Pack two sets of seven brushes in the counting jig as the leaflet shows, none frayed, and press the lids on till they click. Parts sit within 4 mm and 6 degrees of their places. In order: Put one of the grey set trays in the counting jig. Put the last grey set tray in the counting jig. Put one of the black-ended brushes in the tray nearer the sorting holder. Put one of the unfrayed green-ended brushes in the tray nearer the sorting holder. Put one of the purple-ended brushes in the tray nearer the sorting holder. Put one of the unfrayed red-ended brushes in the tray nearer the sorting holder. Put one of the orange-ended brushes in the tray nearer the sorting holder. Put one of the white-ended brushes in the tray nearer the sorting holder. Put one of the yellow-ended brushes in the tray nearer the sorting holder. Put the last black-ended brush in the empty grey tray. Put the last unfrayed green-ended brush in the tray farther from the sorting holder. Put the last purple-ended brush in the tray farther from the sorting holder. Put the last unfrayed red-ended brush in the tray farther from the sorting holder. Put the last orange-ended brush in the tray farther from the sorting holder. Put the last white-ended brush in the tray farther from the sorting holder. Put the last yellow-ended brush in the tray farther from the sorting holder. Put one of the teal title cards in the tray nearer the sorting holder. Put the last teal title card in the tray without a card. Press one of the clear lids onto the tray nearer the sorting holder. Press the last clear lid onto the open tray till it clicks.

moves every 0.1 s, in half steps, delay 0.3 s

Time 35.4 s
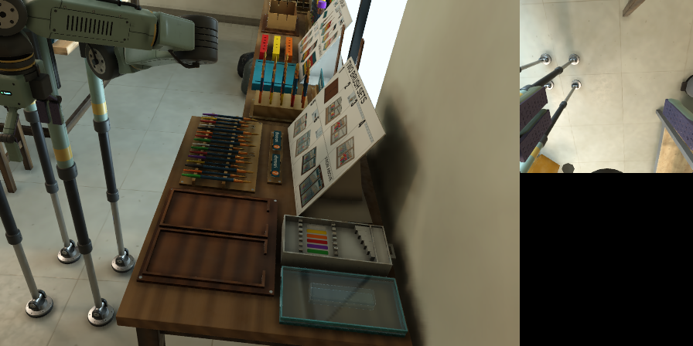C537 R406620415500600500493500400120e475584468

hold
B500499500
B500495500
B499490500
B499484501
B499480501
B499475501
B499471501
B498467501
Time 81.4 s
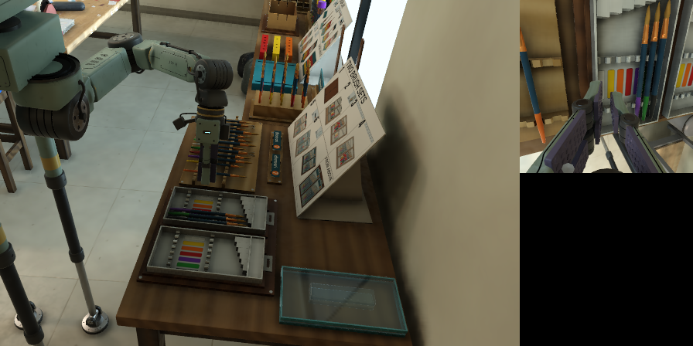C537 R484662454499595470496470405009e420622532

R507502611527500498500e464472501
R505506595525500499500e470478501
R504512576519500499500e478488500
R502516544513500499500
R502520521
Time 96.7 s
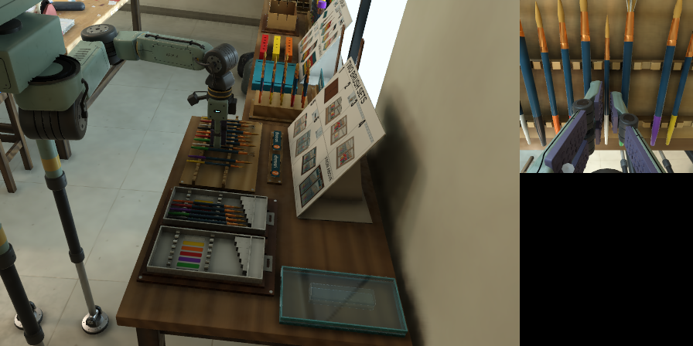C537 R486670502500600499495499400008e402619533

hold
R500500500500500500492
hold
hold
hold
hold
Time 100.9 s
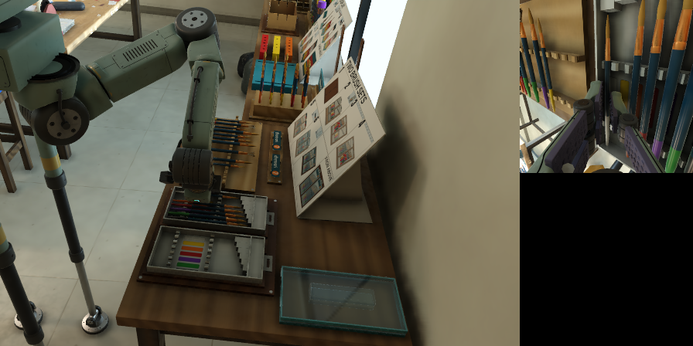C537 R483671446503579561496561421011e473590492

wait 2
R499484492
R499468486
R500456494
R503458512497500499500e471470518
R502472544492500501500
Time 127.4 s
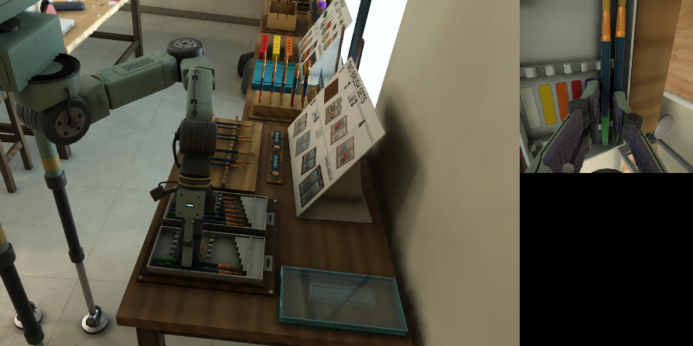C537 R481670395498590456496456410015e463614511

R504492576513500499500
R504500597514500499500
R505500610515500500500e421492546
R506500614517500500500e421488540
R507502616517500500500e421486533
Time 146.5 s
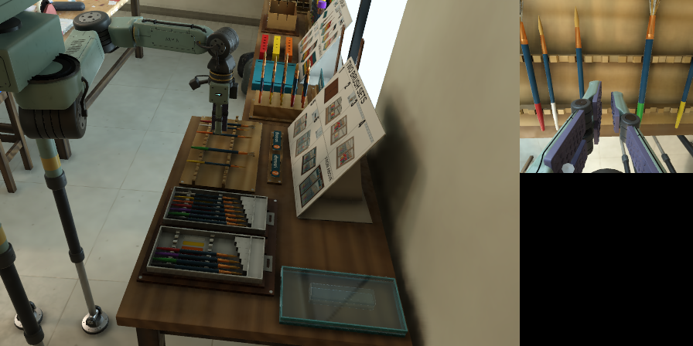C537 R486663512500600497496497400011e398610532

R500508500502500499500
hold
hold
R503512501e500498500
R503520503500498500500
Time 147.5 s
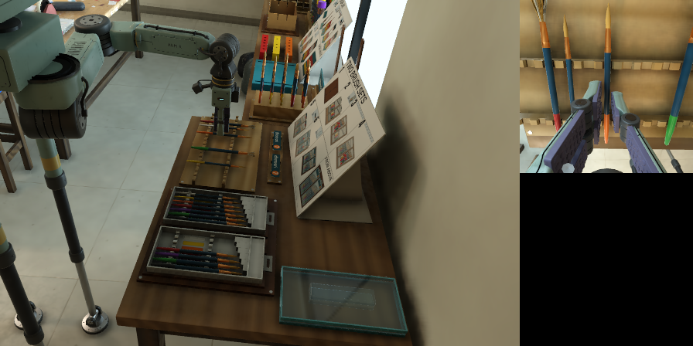C537 R487669519500600500497500400011e398613533

R500500500500500500489
hold
hold
hold
hold
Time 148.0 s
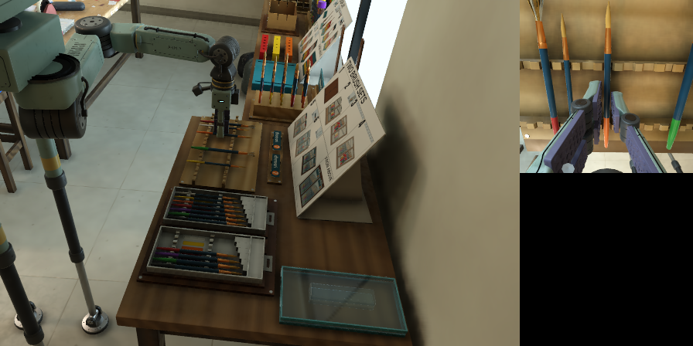C537 R487671519500600500497500400009e398614533

hold
R500496500
R500480500
R500464496
R498462479498500501500
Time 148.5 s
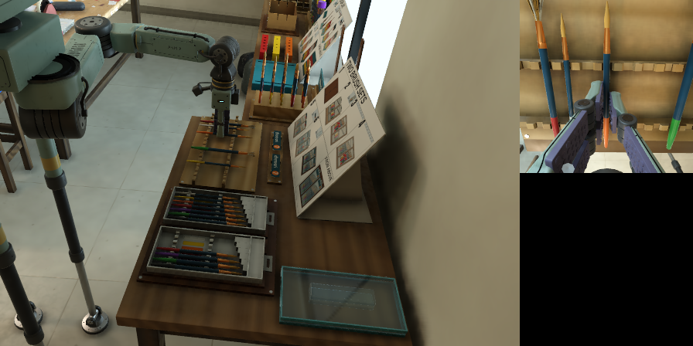C537 R487671519500600500496500400006e398614533

R499468460496500500500
R496482431492500501500e506488500
R496494407489500500500e515498500
R494500393487502501500e518502502
R495502388486502501500e525512503
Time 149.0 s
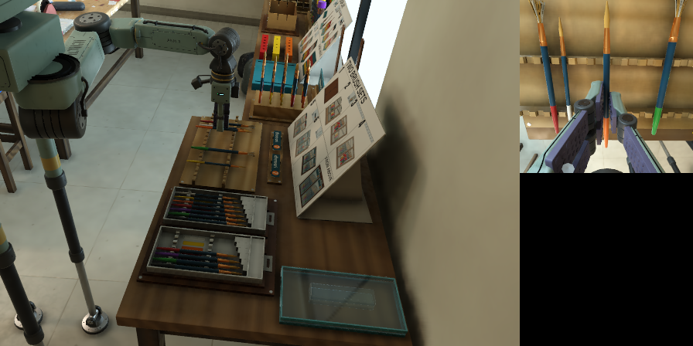C537 R487663514500600499497499400006e398611532

R495500390486500501500e529508502
R495500388485500500500e534508499
R495500388485500500500e537512501
R495500388486500501500e545510500
R495502390486500501500e551510497
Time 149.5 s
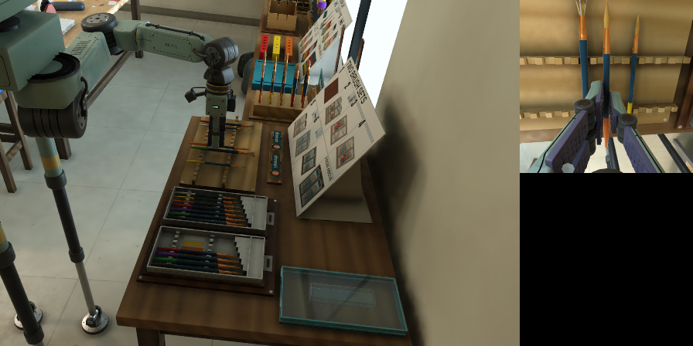C537 R486663488500599489496489401006e404611533

R495502388486500501500e552508497
R494500393485500500500e557508491
R495500390485500500500e562506489
R494500386485502500500e571506483
R495500390486502501500e573508482
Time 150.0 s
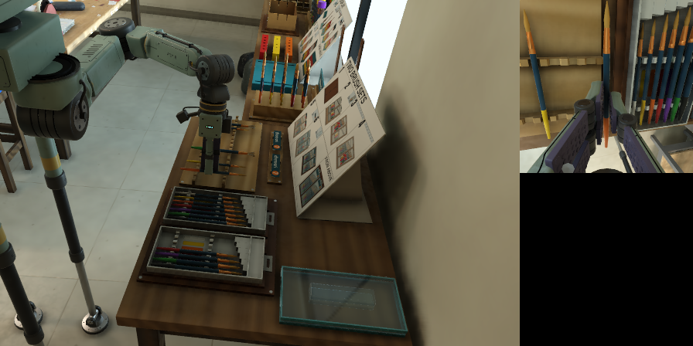C537 R484663459499597477496477403006e416613532

R495500390486500501500e577510476
R495500390485500500500e575506473
R494500391487500499500e577504467
R495500401487500499500e570502466
R497510422489500500500
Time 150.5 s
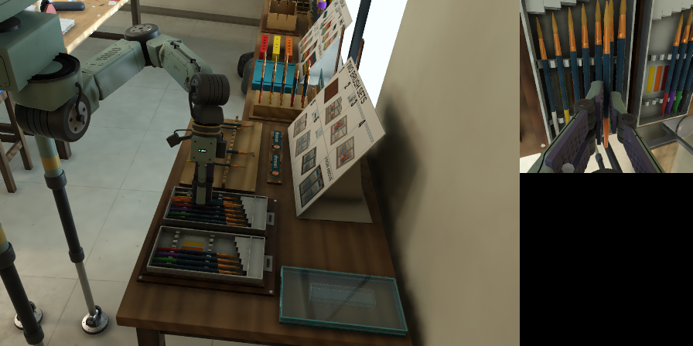C537 R483663431498594466496466406006e435614527

R500518444491500499500
R499522470
R500520489
R502514499
R503508501
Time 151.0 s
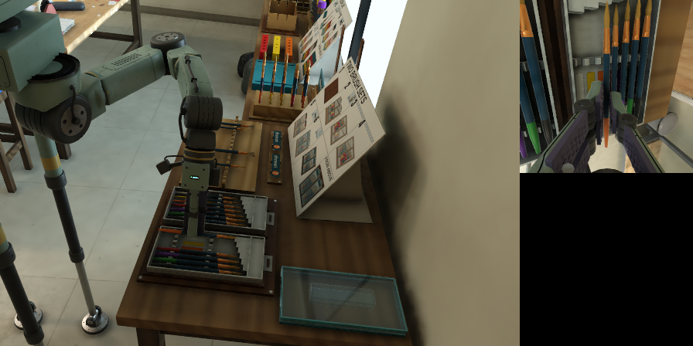C537 R481665408498590457496457410006e452615519

hold
hold
hold
R500508500
R500516500
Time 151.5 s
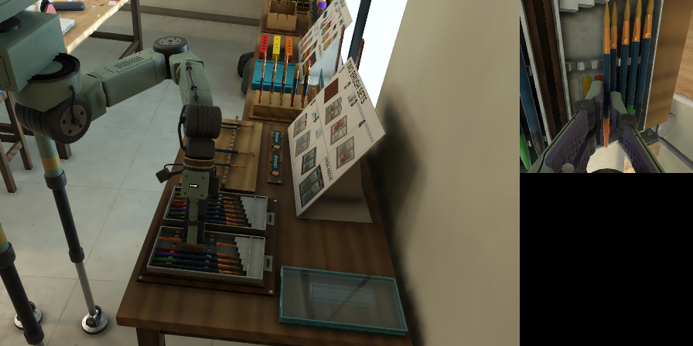C537 R481668407498590456496456410006e452617519

R500516500
R498510501
R498506501
R500504500500500500510
R502502499500500500506
hold
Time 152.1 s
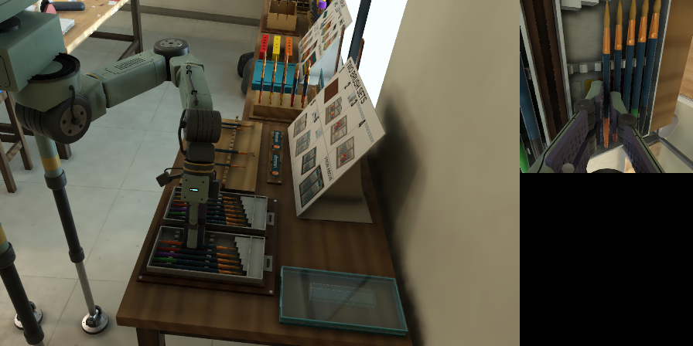C537 R481671407498590456496456410006e452618519

hold
hold
hold
hold
hold
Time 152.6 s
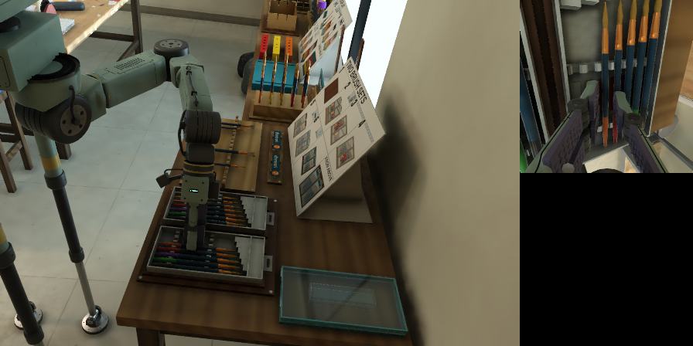C537 R481671407498590456496456410016e453619519

R498482507
R499466513
R500456517e482474509
R502458523503500501503e484478508
R503474546504500500503e464488518
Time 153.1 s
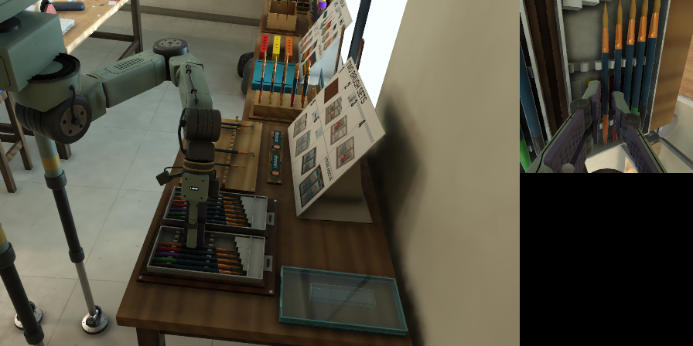C537 R481669407498590456496456410012e452618519

R504490571507500502497e446498528
R506500597511500500500e428502535
R506500607513500499500e421500533
R505502610513500499500e417496530
R505500610513500499500
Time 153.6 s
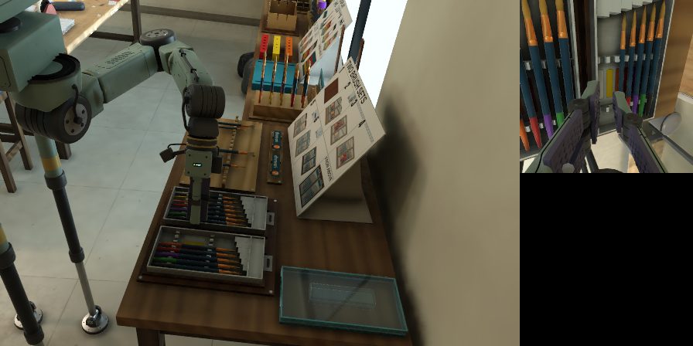C537 R482662420498592460496460409013e444614523

R506502614513500501500
R506502614513500501500e432496514
R506502609513500499500e437492510
R505500610514500499500e441492508
R506500614514500499500e448492503
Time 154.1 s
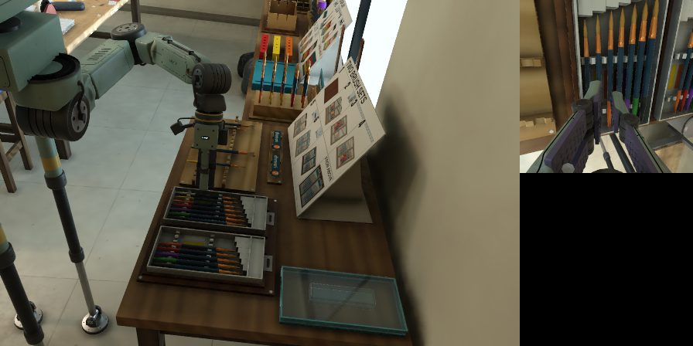C537 R483662448499595469496469405009e423615531

R506502614513500501500e454492503
R506502614513500501500e460494501
R505500612514500499500e463492499
R505502612514500499500e465490499
R506500609514500499500
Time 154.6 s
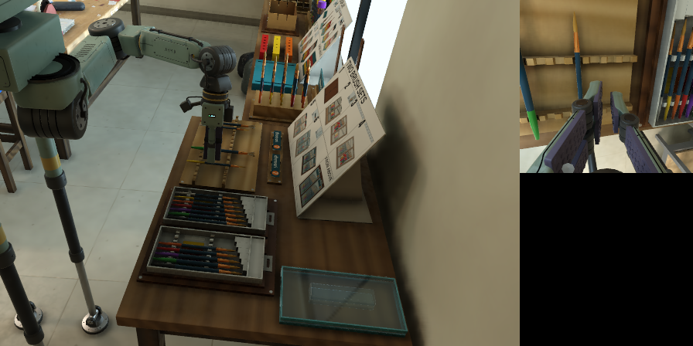C537 R485662477499598480496480402009e408614533

R506500609513500501500
R506500614515500500500
R505500612514500499500e488492498
R506502603513500499500e488486498
R506508586510500498500
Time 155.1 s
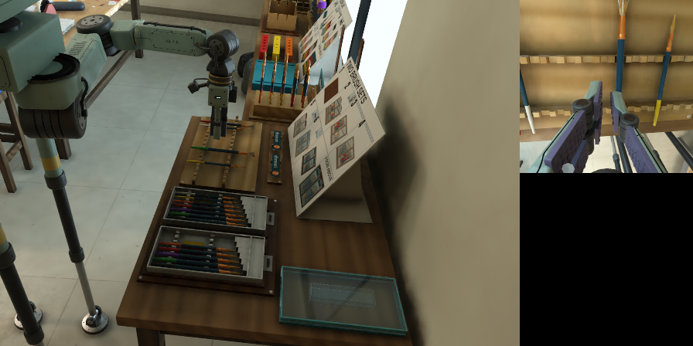C537 R486662506499600490496490401009e400613533

R504514565508500499500
R503518535506500500500
R501518514
R501514504
R501508502
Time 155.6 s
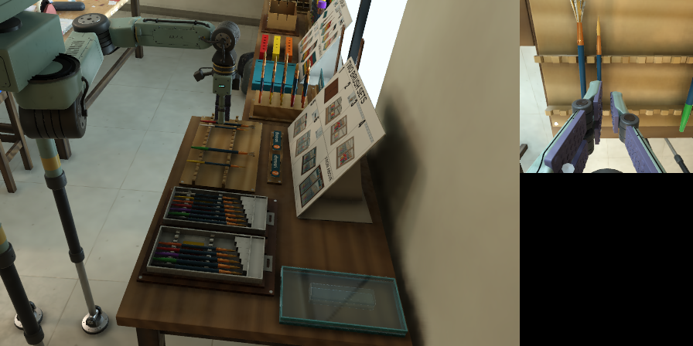C537 R487664528500600499495499400009e397612532

hold
hold
hold
R502512499
R503520501
R503522501
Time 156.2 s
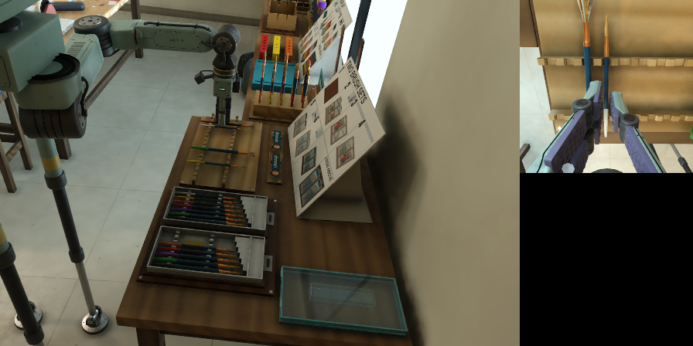C537 R487666529500600500495500400009e397613533

R503514501
R500508500
R500504500
hold
hold
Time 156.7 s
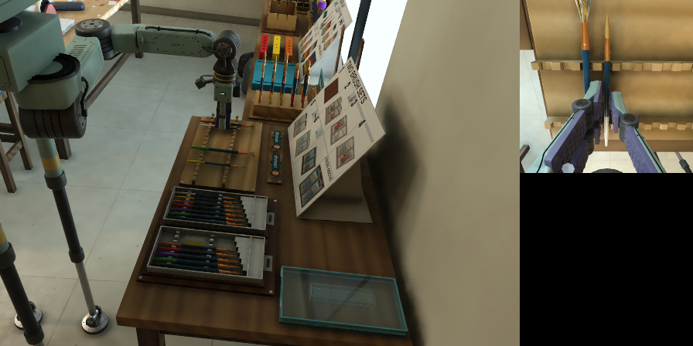C537 R488670529500600500495500400009e398615533

R500500500500500500491
hold
hold
hold
hold
hold
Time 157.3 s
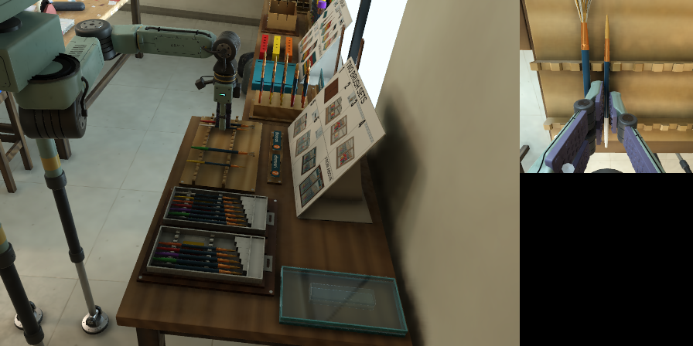C537 R488671529500600500495500400005e398616533

R500496500
R499480498
R500462496e499474498
R498458479504500499500
R498466456508500499500
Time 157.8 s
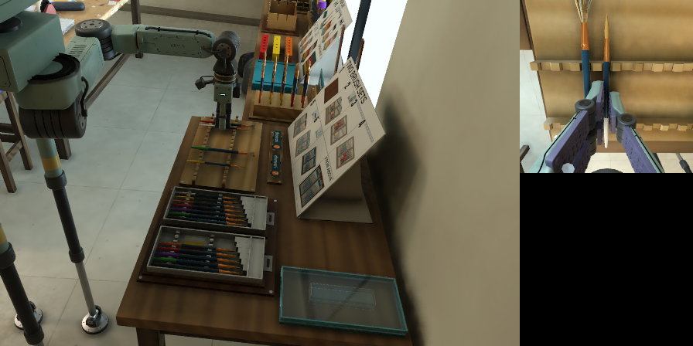C537 R488671529500600500495500400005e398616533

R496484424513500499500
R495496401515500500500e516472498
R494500391515500500500
R494500386515500500500
R496502386517500500500e562470495
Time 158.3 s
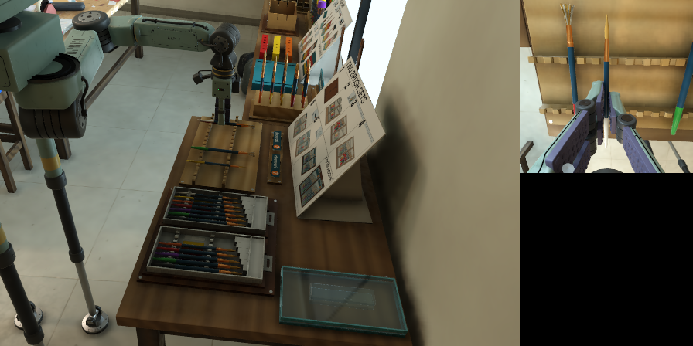C537 R487663520501600506496506400005e398610532

R495502388517500500500e575464490
R494502386517500500500e593460481
R494500386517500500500e608462473
R496500386517500500500e620464461
R495502388515500500500e626466448
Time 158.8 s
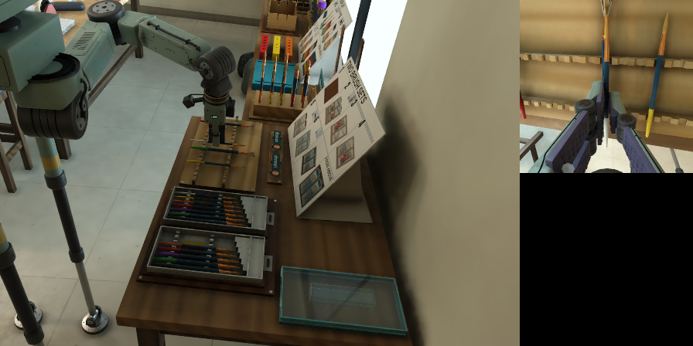C537 R486663491501598522496522402005e411601531

R495502388515500500500e633470433
R495500388517500500500e636470414
R494500386517500500500e634474398
R495500384517500500500e629478380
R495500384517500500500e617484370
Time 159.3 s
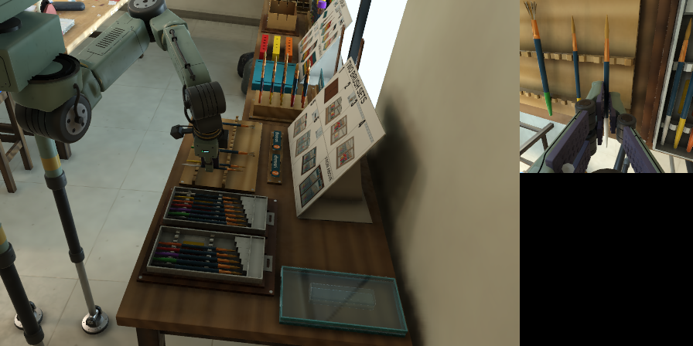C537 R484663462502593537496537407005e443592519

R494502386517500500500e602492361
R494502386517500500500
R495500390517500500500
R495506405514500499500
R496512431510500498500
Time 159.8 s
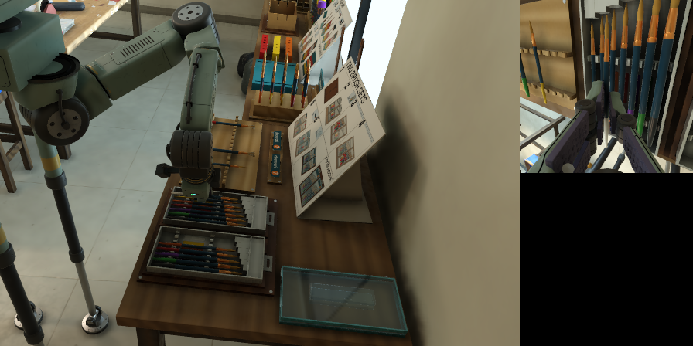C537 R483663432502585552496552415005e474586487

R497518460
R500522483
R500518496
R502508499500500500500
R500502500
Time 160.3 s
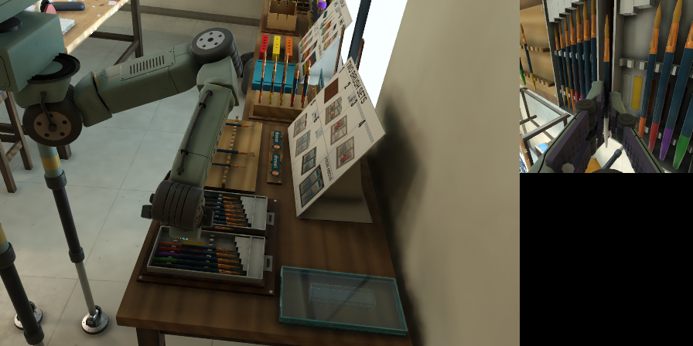C537 R481665411503579562497562421005e487590459

hold
hold
hold
R500508500
R500516500e502502493
R500516500
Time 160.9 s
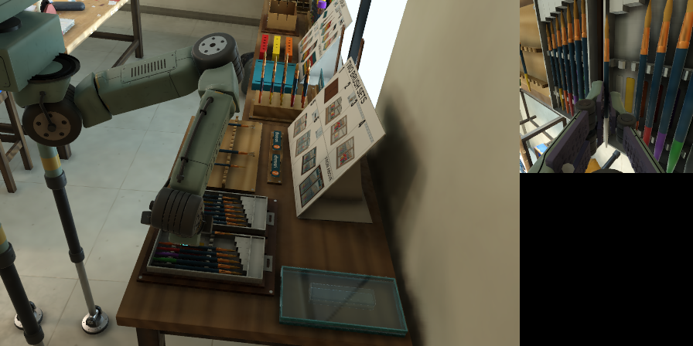C537 R481668411503579562497562421005e488591459

R502510499
R500506500
R500504500500502500510
R500502500500502500504
hold
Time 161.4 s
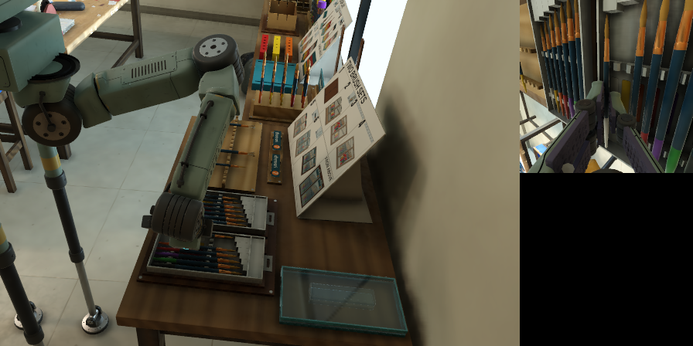C537 R482670411503579562497562421005e488592458

R500500500
hold
hold
hold
hold
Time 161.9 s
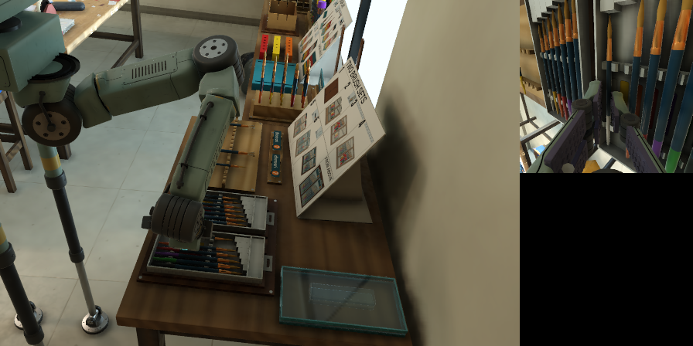C537 R482671411503579562496562421010e488592458

R499484492
R499468486
R499456492498500501500
R501456513496500500500
R502472544489500500500
R504490571481500501500
R504500593475498503500e442494643
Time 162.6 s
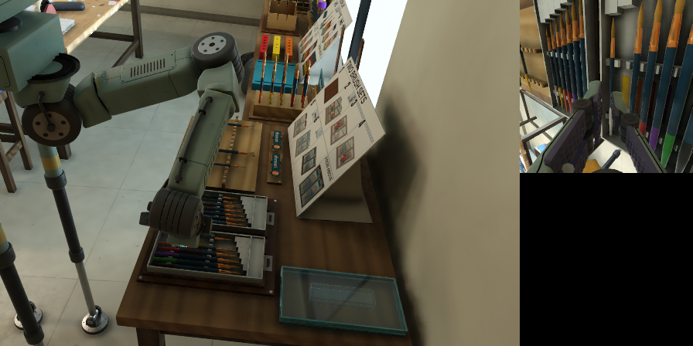C537 R481666409503579561496561421010e487590457

R504500604473498502500
R505500610473500502500
R506500607473500502500
R505502606473500502500
R504502608472500500500e357542623
